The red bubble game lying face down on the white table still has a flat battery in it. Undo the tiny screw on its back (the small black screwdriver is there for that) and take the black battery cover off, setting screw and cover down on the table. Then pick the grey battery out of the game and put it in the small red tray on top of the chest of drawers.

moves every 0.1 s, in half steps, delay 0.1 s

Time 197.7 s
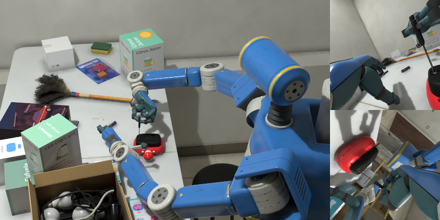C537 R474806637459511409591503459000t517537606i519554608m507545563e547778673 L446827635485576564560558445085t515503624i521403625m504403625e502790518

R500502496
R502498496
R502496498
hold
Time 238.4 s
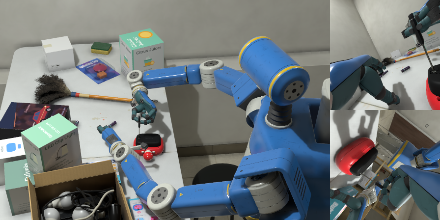C537 R474806636459515410591502459000t517537606i519554608m507545563e547775674 L446828635486576564560558445085t515503624i521403625m504403625e502790517

hold
hold
R502490496t502509496i503488490m500500499
R502486496t502507498i502490492
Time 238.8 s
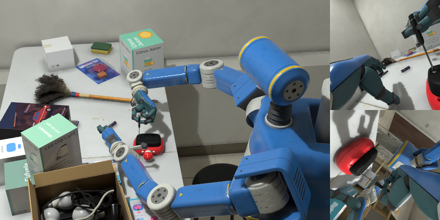C537 R474806637459515410591502459000t518537606i519554608m507545563e547775674 L446828635486576564560558445085t515503624i521403625m504403625e502790517

R502484498500506500500t502505498i502491493
R502488498500514500500t501505499i502492495
R504494496500532500500t500504498i500493495
R506496494500552500500i498494496e593472540
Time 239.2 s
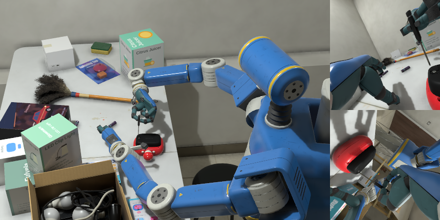C537 R474804637456515412589502455000t518536607i522553608m507545562e549774676 L446828635486576564560558445085t515503624i521403625m504403625e502790517

R508496494500572500500t501504498i499495496
R508494492500586500500i501496497m500500501
R506494490500594500500
R504494488500596500500t500503499m500499502
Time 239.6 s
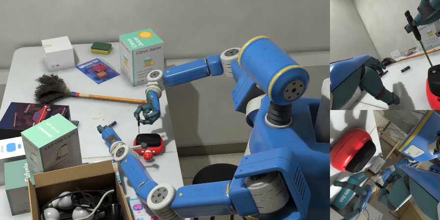C537 R473804637421515440561501420000t518536607i520554608m507545562e572766684 L446828636486576564560558445085t515503624i521403625m504403625e502790517

R505498486500592498500
R504502488500584498500
R504502490502580498500i500496498m500500501
R502500494502580498500
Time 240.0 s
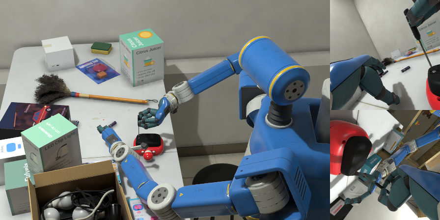C537 R472804636401516498502501400000t518536607i520554608m507544564e591763685 L446828635486576564560558445085t515503624i521403625m504403625e502790517

R502496496502580500500m500500501e538710407
R500494496500568500500
R498492496500552502500m500500501
R500496494500532500500
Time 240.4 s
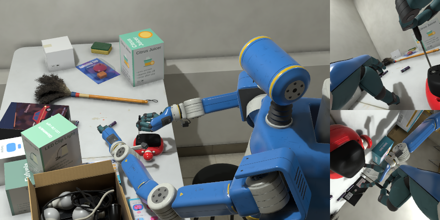C537 R473804638414517548452502413000t518536607i519554608m507544565e600800669 L446828635485576564560558445085t515503624i521403625m504403625e502790518

R502498496500518500500
R502496498
hold
hold
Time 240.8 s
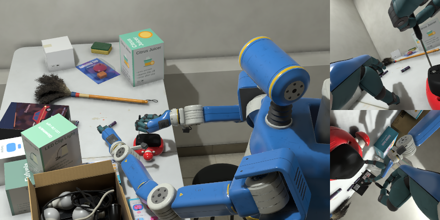C537 R473804638422517561439502421000t518536607i519554608m507544566e598811661 L446828635486576564560558445085t515503624i521403625m504403625e502790518

hold
hold
R502502498
R502508498
R502510498
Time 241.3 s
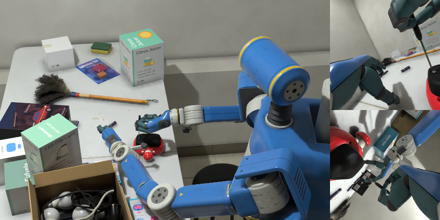C537 R473805638422517561439502421000t518536607i519554608m507544566e598811661 L446828635486576564560558445085t515503624i521403625m504403625e502790518

R502506496
R502502496
hold
hold
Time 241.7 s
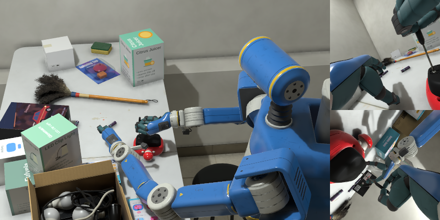C537 R473806638422517561439502421000t518536607i519554608m507544566e598812660 L446828635486576564560558445085t515503624i521403625m504403625e502790518

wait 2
R502500498t501506497i502493495m500500501
R502504498t501511494i503488492
Rt502515492i503486489m500500499
R500504500500498500500m500500498
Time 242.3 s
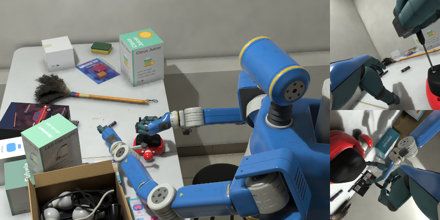C537 R473806638422516561439502421000t517536607i519553608m507544566e599812660 L446828635485576564560558445085t515503624i521403625m504403625e502790518

R500504502500486500500i503486490m500500497
R502504502500470500500
R504504504500462498500
R504502504500460498500
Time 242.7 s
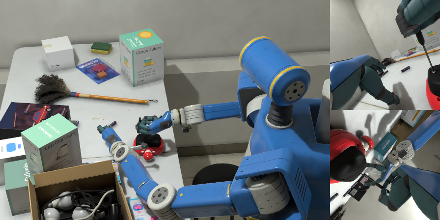C537 R473807637415516550450502413000t517537607i519554608m507544563e600806665 L446828635485576564560558445085t515503624i521403625m504403625e502790518

R502504504500460498500
R502504504500460500500
R502504504500460500500
R502502504500460498500
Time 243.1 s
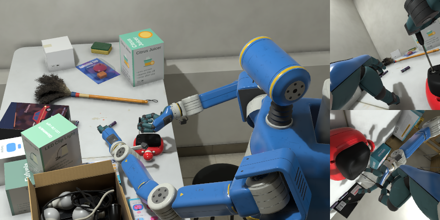C537 R473807637404516524476502403000t517537606i519554608m507544563e600785678 L446828635485576564560558445085t515503624i521403625m504403625e502790518

R502502504500460498500
R502502506500460500500
R502502506500460500500
R502502506500460500500
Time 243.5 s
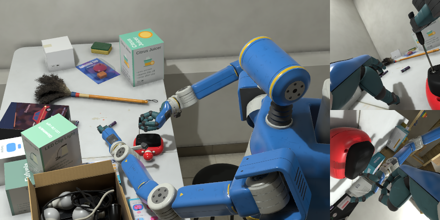C537 R473807637401516497503502400000t517537606i519554608m507544563e593767684 L446828635485576564560558445085t515503624i521403625m504403625e502790518

R500502504500460498500
R500502504500460498500
R500502504500460500500
R502502504500460500500
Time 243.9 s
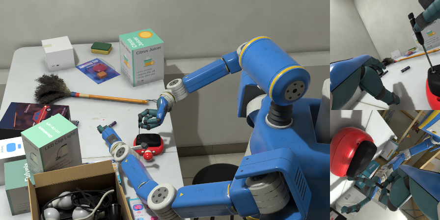C537 R473807637406516471530502405000t517537606i519554608m507544563e584761685 L446828635485576564560558445085t515503624i521403625m504403625e502790518

R502502504502458500500t503513493i503485488m500501499
R500502502502460498500
R498502502500460498500
R500504502500460498500
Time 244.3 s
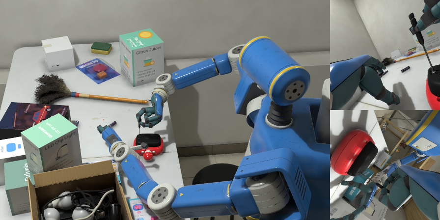C537 R473807637418517446555502417000t517537606i519554608m507545562e575765684 L446828635485576564560558445085t515503624i521403625m504403625e502790518

R500504502502458500500
R500504500502458500500
R498504500500460500500
R498504500500460498500
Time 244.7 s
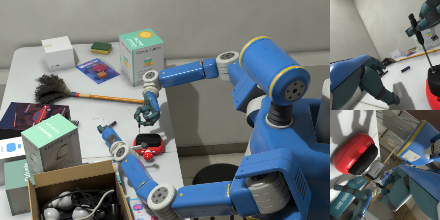C537 R474807636436516425576502435000t517537606i519554608m507545562e563770681 L446828635485576564560558445085t515503624i521403625m504403625e502790517

R498504500500460498500
R498504500502462500500
R498504500502474500500
hold
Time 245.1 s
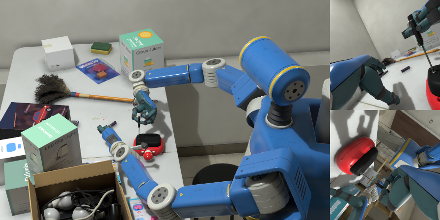C537 R474807636457516411590503457000t517537606i519554608m507545562e549774676 L446828635485576564560558445085t515503624i521403625m504403625e502790517

hold
hold
R502504498
R502502498
R502498498
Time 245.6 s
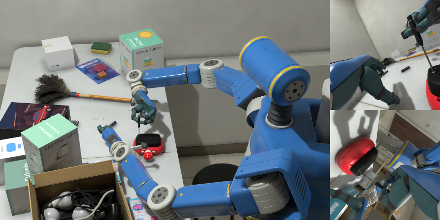C537 R474807636460517410591503459000t517537606i519554608m507545562e546775674 L446828635485576564560558445085t515503624i521403625m504403625e502790517

R502496498
hold
R502494498
hold
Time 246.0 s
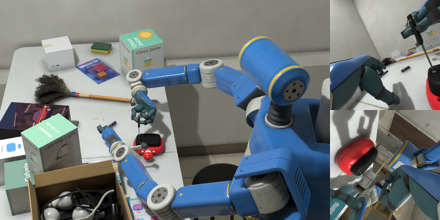C537 R474806636460517410591502459000t517537606i519554608m507545562e547774674 L446828635486576564560558445085t515503624i521403625m504403625e502790517

R502496498
hold
hold
R502490498t502510496i503487490
R502486498t502507498i502489492
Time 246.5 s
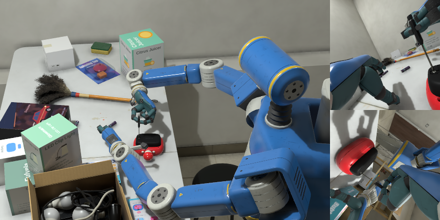C537 R474806636460517410591502459000t518537606i519554608m507545562e547774674 L446828635486576564560558445085t515503624i521403625m504403625e502790517

R502484498500506500500t501505498i502491493
R504488496500514500500t501505498i502493494
R506494496500534500500t500504498i501494495
R506496494500552502500t500504499i501494496e593472540
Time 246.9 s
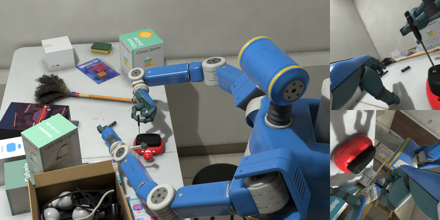C537 R473804636454517413588502453000t518536607i520554608m507545562e549773676 L446828635486576564560558445085t515503624i521403625m504403625e502790517

R508496494500572502500i500495497
R508494492498586502500m500500501
R506494490498594502500t500503499
R504496490498596500500i501496497m500499502
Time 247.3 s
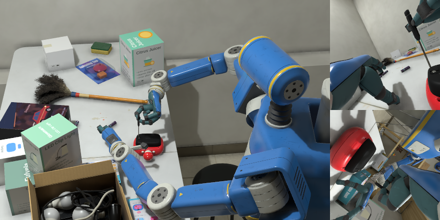C537 R473804637416516447554502416000t518536607i519554608m507545563e572765684 L446828636486576564560558445085t515503624i521403625m504403625e502790517

R502498490500590500500e586482501
R504502490500580498500
R504502490502574498500m500500501
R504502492502572498500
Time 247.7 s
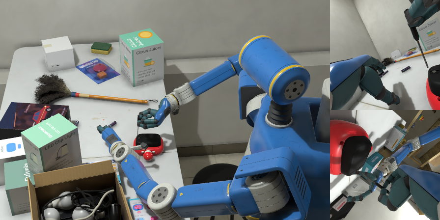C537 R472804637401516503497502400000t518536607i519554608m507544564e590761685 L446828635486576564560558445085t515503624i521403625m504403625e502789518

R502498494502572500500m500500501e549704420
R500496496500568502500
R498492498500558502500
R500496496500542500500
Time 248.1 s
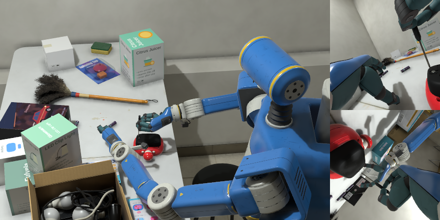C537 R473804638414516548451502413000t518536607i519554608m507544565e601798671 L446828635485576564560558445085t515503624i521403625m504403625e502790518

R502498496500524500500
R502498498
R502498500500502500500
hold
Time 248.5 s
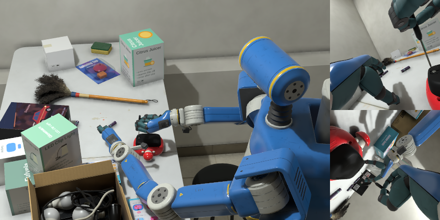C537 R473804638422516561439502421000t518536607i519554608m507544565e598812659 L446828635486576564560558445085t515503624i521403625m504403625e502790518

hold
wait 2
R502502494
R502506492
R502508494
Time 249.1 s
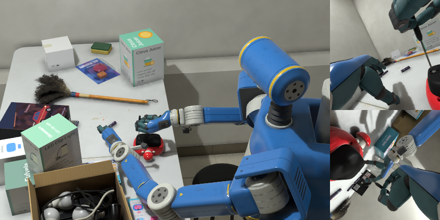C537 R473805638422516561439502421000t518536607i519554608m507544565e598812659 L446828635486576564560558445085t515503624i521403625m504403625e502790518

R502506496
hold
hold
hold
hold
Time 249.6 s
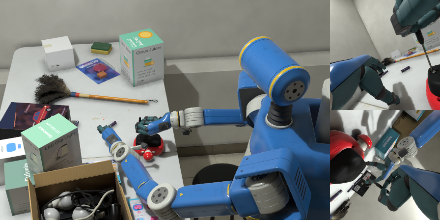C537 R473806637422516561439502421000t518536607i519554608m507544565e599813658 L446828635485576564560558445085t515503624i521403625m504403625e502790518

R502498500
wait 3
R500494498
R502492498
hold
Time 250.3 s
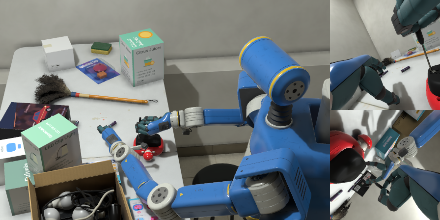C537 R473806637422516561439502421000t518536607i519554608m507544565e599813658 L446828635486576564560558445085t515503624i521403625m504403625e502790518

R504494498
R504496498
R502498498
R502500498
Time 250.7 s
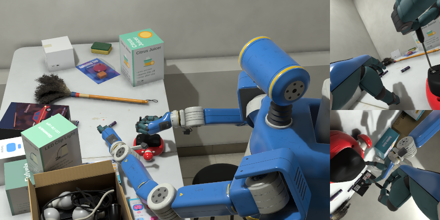C537 R473806637422516561439502421000t518536607i519554608m507544565e599813658 L446828635486576564560558445085t515503624i521403625m504403625e502790518

R502502498
hold
hold
hold
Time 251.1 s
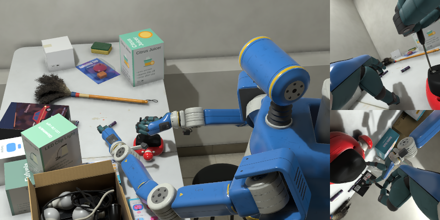C537 R474806637422516561439502421000t518536607i519554608m507544565e600813658 L446828635486576564560558445085t515503624i521403625m504403625e502790518

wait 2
R500492498
R500486498500500498500
R500486500498500494500
R500490500496500492500
hold
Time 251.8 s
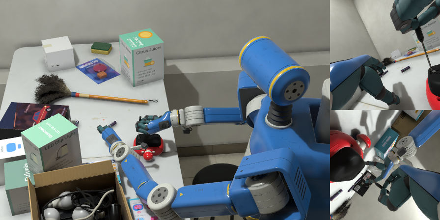C537 R473805638422518561439503421000t518536607i519554608m507544565e598812659 L446828635486576564560558445085t515503624i521403625m504403625e502790518

hold
R502496498
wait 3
R502494498
R502492498
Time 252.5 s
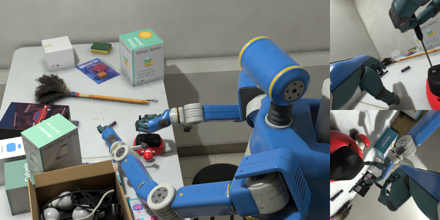C537 R473805638423521560439503421000t518536607i519554608m507544565e597811661 L446828635486576564560558445085t515503624i521403625m504403625e502790518

R502494498
R502500498
hold
hold
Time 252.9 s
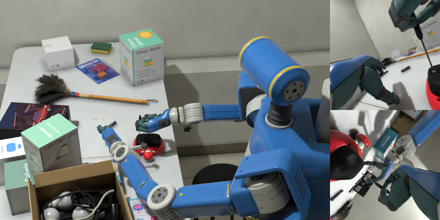C537 R473804638423521560439503421000t518536607i519554608m507544565e597810661 L446828635486576564560558445085t515503624i521403625m504403625e502790518

hold
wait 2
R502500498t500506497i502492495m500500501
R502504498t500511494i502488492
Rt501515492i502486490m500500499
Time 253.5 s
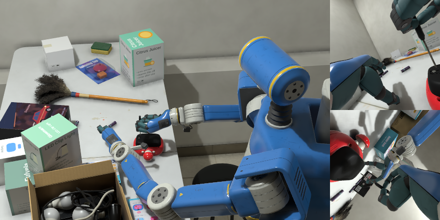C537 R473805638423521560439503421000t518536607i521553608m507544566e597811661 L446828635486576564560558445085t515503624i521403625m504403625e502790518

R500500498500498500500
R502498500500486500500m500501498
R502498502500470500500i502485489m500501498
R504496502500462500500
